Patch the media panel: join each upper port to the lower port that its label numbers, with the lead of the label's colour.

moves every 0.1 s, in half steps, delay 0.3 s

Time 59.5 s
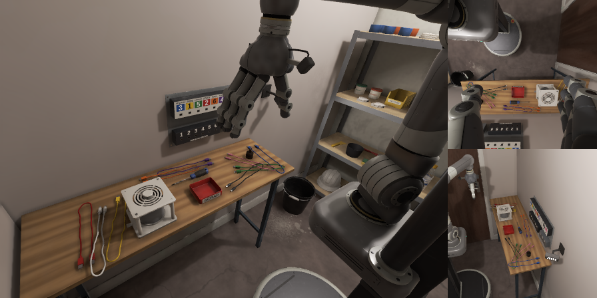C533 R525550371500600500416500446152t500408676i530590678m500590678r470590678e623493368

hold
Ri500503499r500503499
Ri500513494r500513494
Ri500520490r500520490
Ri500528482r500528482
Ri500522485r500522485
Ri500515489r500515489
Ri500507494r500507494
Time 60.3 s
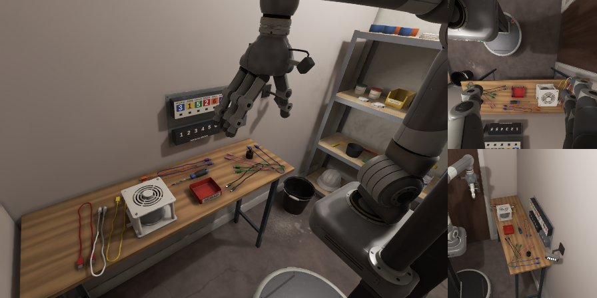C533 R525550371500600500416500446152t500408676i530605671m500590678r470605671e623493368

hold
Rt500501500m500499500
R490508511t500509500m500491500
R474518529t500512500m500488500
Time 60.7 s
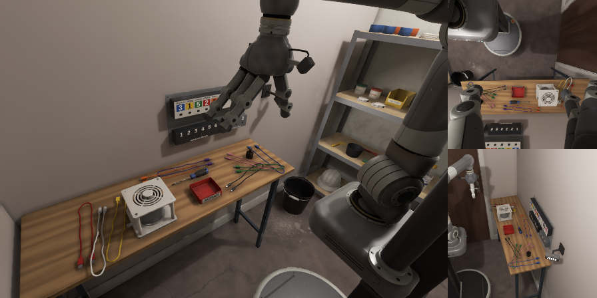C533 R525549371500600500416500446152t500407676i530623659m500590678r470623659e623493368

R454532549498500499500t500511500m500489500
R437544566t500509499m500490499
R430550574498500499500t500508499m500489499
R427550576t500507500m500489500
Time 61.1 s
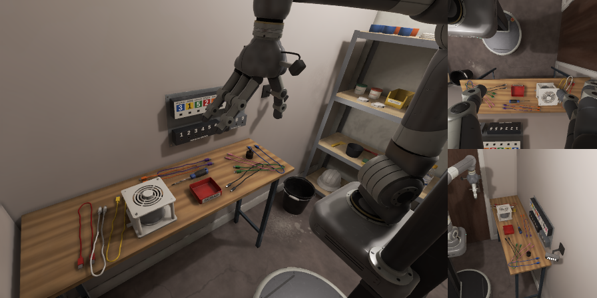C533 R521552375500600500416500446140t500417677i530620661m500580679r470620661e621494368

R429550578t500506500m500488500
R429548578t500507500m500488500
R429548578t500508500m500488500
R429550578t500508500m500488500
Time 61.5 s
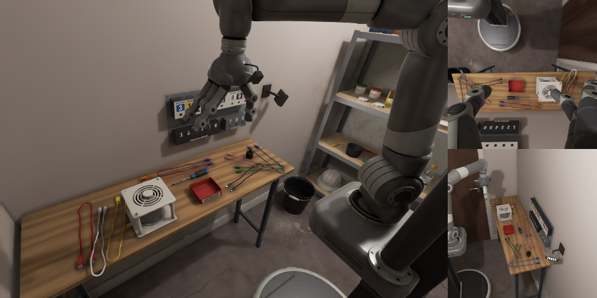C533 R506563392501600498416500446118t500426676i530620661m500567678r470620661e604496370

R427552576t500509500m500488499
R427550576t500509500m500488494
R429550576t500509499m500488488e417556533
R430548574503500503500t500510500m500487484
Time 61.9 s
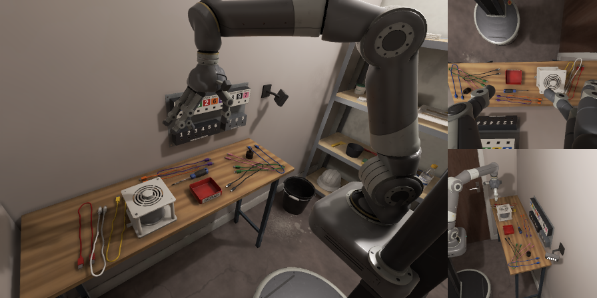C533 R490574409502600498416500446096t500433676i530620661m500553678r470620661e584503375

R440542563t500510500m500489488
R455530547t500510499m500490493
R474516529t500511492m500490498
R490506511t500512487m500488499
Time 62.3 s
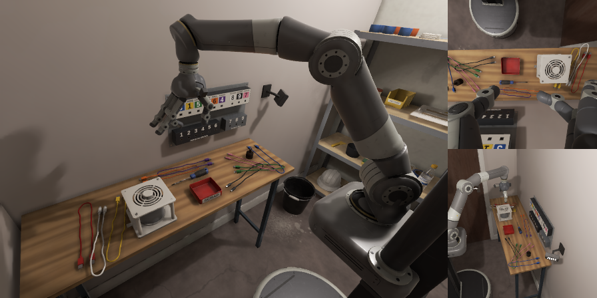C533 R475585426501600499416501446069t500444676i530620661m500535664r470620661e565515383

Rt500512484m500495500
Rt500512488m500495500
Rt500509493m500497500
Rt500507498
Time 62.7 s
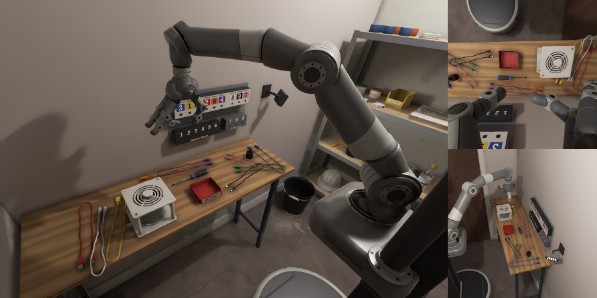C533 R470589431501600499416500446042t500458667i530620661m500523660r470620661e558523388

Rt500506500e501490496
Rt500505501
Rt500507500e501478496
R500502500e501472498
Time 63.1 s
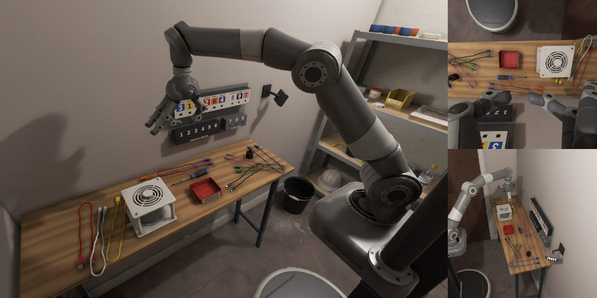C533 R470589431500600499416500446027t500469657i530620661m500520660r470620661e559522388

Rt500505500e501466498
Rt500500499m500498499e501466498
Rt500504498i500502498m500491496r500502498e501464498
Rt500501499i500504496m500498499r500504496e498462499
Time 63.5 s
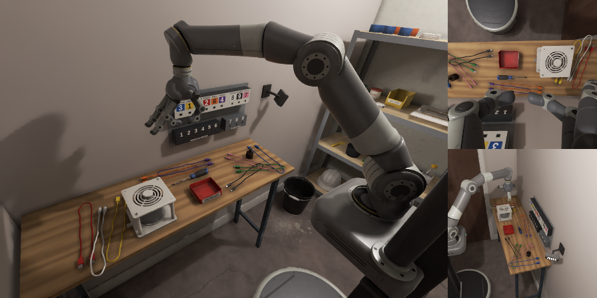C533 R470588431500600500416500446021t500475658i530620661m500519660r470620661e558518388

Rt500505498i500502498m500493497r500502498e498462499
Rt500501501i500503497m500505502r500503497e498462499
Re498466499
Ri500503497r500503497e498468499
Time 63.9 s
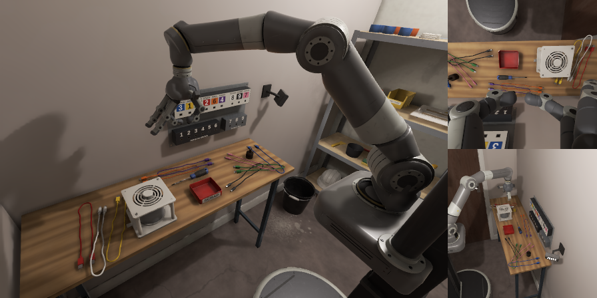C533 R470588431500600499416500446014t500478657i530619662m500515658r470619662e558510387

Ri500503497r500503497e498472499
R502498501m500501501e498476499
Re498482499
hold
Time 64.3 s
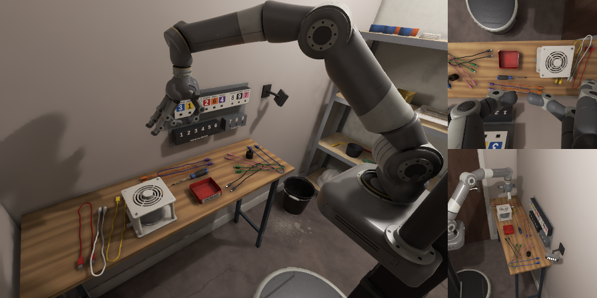C533 R470589431500600499416500446016t500479658i530617664m500519659r470617664e557503388

Ri500506495r500506495
hold
hold
Ri500505496r500505496
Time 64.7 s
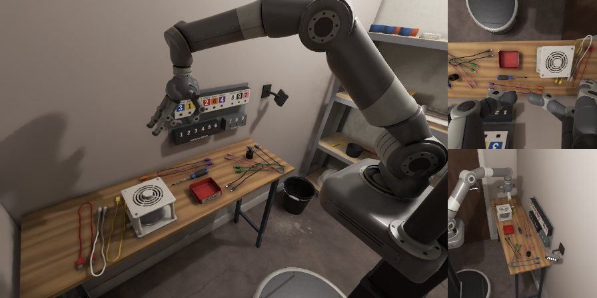C533 R470589431500600499416500446017t500479658i530615665m500519660r470615665e556499388

R501498503i500505496r500505496
Ri500505496r500505496
Ri500504496r500504496 B500500501
Ri500503497r500503497 B501500502
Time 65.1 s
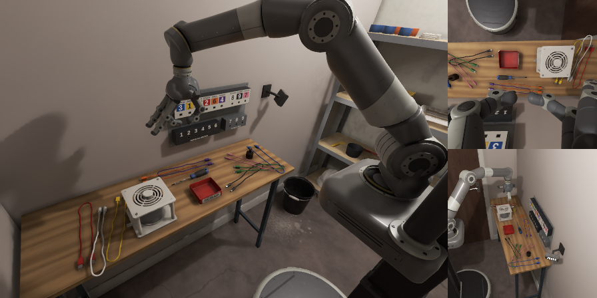C533 R470588431500600500416500446017t500479658i530619662m500519660r470619662e556499388

R502500501 B501500503
R503500503502502501500 B501500504
R505500504 B500500504
R506498502 B501500504
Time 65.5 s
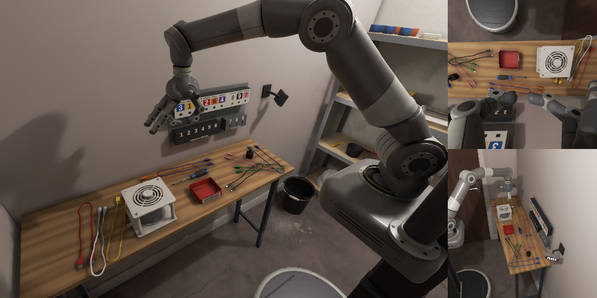C533 R470588431500600500416500446017t500479658i530624658m500519660r470624658e556499388

R506498507 B501500505
R505500510498502499500 B501500506
R507500509 B501500506
R507500509500502500500 B502500507
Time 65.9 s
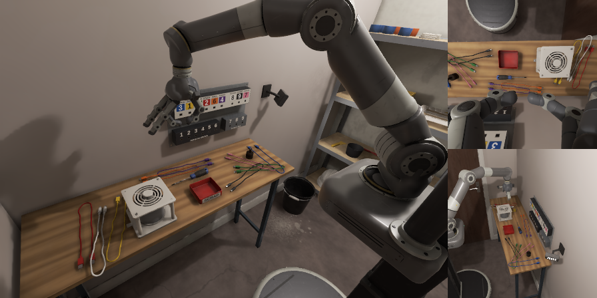C533 R469588430500600500416500445017t500479658i530624657m500519660r470625657e556498387

R508500512 B502500507
R510500512500504500500 B502500508
R512500515 B501500508
R510498514500502500500 B502500509
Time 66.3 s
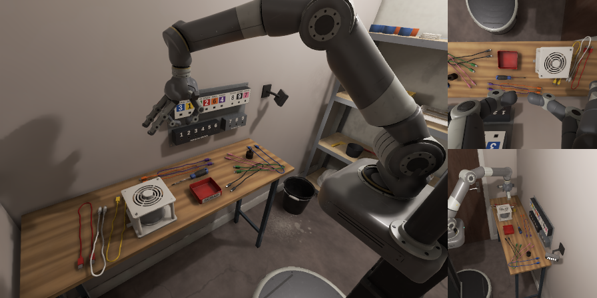C533 R469588429500600500417500445017t500479658i530625657m500519660r470625657e556498387

R510498514500504500500 B502500509
R511500517500504500500 B502500510
R515500518500504500500 B502500511
R515498518500504500500 B503500511
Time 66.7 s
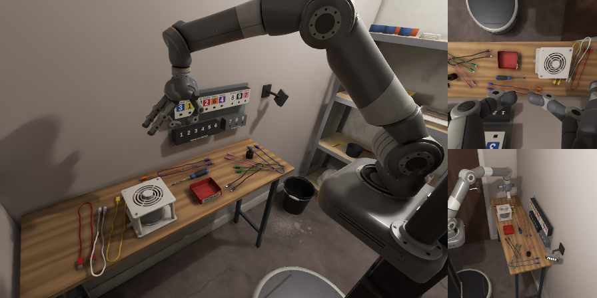C533 R469588429500600500417500445017t500479658i530625657m500519660r470625657e556497387

R515500518500504500500 B503500511
R514500520500504500500 B502500512
R516498521500504500500 B502500513
R516498521500506500500 B503500513
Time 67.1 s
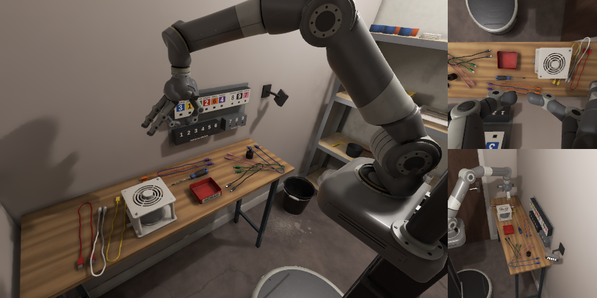C533 R469588428500600500417500445017t500479658i530625657m500519660r470625657e555496386

R516500525500506500500 B503500514
R516502527500504500500 B503500514
R518500526500504500500 B503500514
R520498527500506500500 B504500515
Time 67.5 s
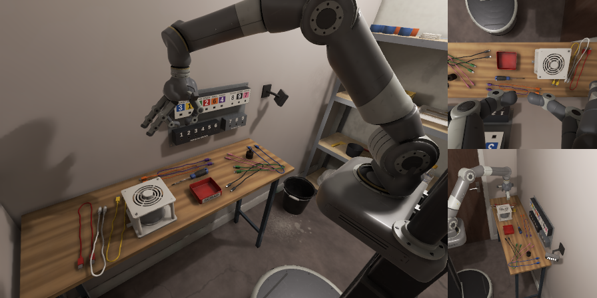C533 R468588427500600500417500445017t500479658i530625657m500519660r470625657e555495386

R519500528500506500500 B504500516
R519500528501506498500 B504500516
R520500527501506498500 B503500517
R521500529500506500500 B503500517
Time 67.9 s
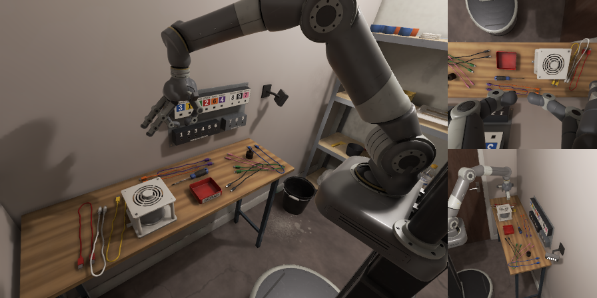C533 R468588427500600499417499444017t500479658i530625657m500519660r470625657e555494386

R522500532500506500500 B504500517
R524498534500508500500 B504500518
R522500534500508500500 B504500519
R522498532502506501500 B504500519
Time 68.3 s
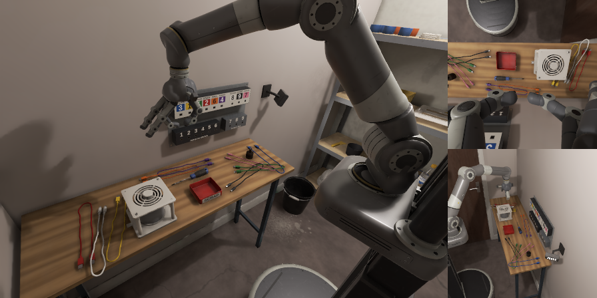C533 R468588426500600500417500444017t500479658i530625657m500519660r470625657e554493385

R524498534500506500500 B504500519
R525500537500508500500 B504500519
R525502537500508500500 B505500519
R525500535500508500500 B505500520
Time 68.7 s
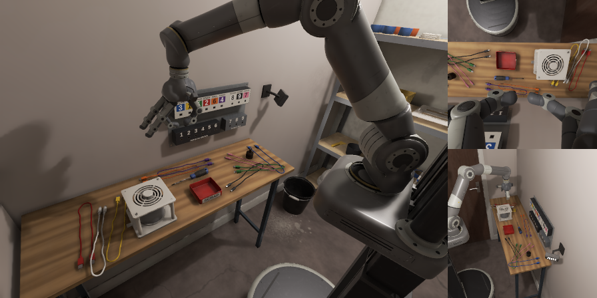C533 R468588426500600500418500443017t500479658i530625657m500519660r470625657e553492384

R525500537500508500500e507492505 B504500521
R527498538500508500500 B504500521
R527500538500508500500 B505500521
R525500541500508500500 B505500521
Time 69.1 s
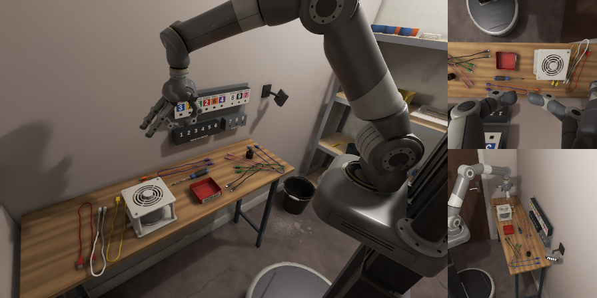C533 R468588426500600500417500443017t500479658i530625657m500519660r470625657e553490384

R527500542501508498500 B505500522
R530500541501508498500 B505500522
R528500540500508500500 B505500522
R527498542500510500500 B505500523
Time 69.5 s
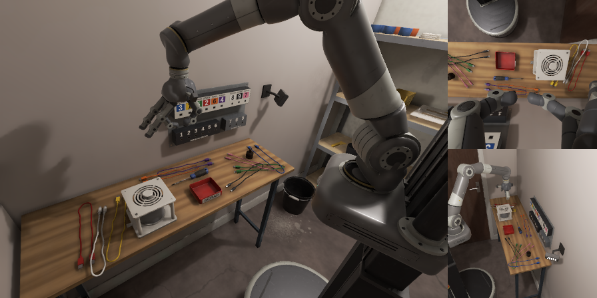C533 R468588426500600500418499443017t500479658i530625657m500519660r470625657e552489383

R527498542500510500500 B505500523
R529500543500508500500 B505500523
R530500545500508500500 B505500523
R528500545500510500500 B505500524
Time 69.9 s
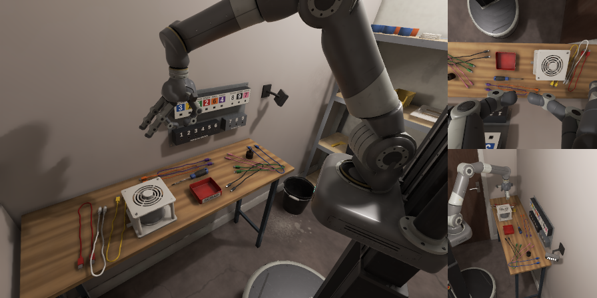C533 R468588425500600500418500443017t500479658i530625657m500519660r470625657e551487382

R531500543500510500500 B505500524
R529500543500510500500 B505500524
R530500545500510500500 B505500524
R530500545501508498500 B506500524
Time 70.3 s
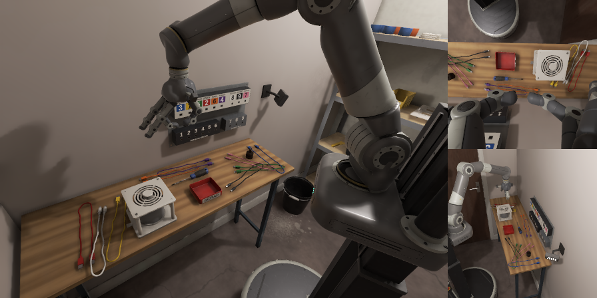C533 R468588425500600499418499443017t500479658i530625657m500519660r470625657e550486381

R531500548501508498500 B506500524
R530500547500510500500e508496507 B505500525
R532500546502510501500 B505500525
R533498544502510501500 B506500525
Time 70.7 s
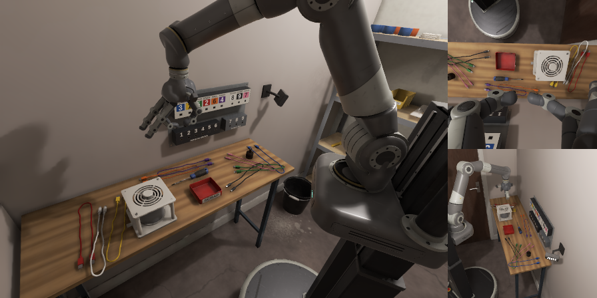C533 R468588425500600500418500442017t500479658i530625657m500519660r470625657e549485380

R530498547500510500500 B506500525
R529502549498510499500 B505500525
R531500548500510500500 B505500525
R533498549500510500500 B506500525
